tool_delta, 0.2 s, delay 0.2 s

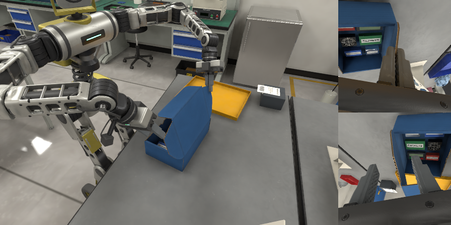R -44 449 447, 50 83 25, -81 34 49, 50. L 181 506 780, 1 83 -56, 81 -34 -48, 2. Base. Camera 702, 0 64 77, 100 -1 0

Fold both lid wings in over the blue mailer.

R499498520 L500500501500500500498
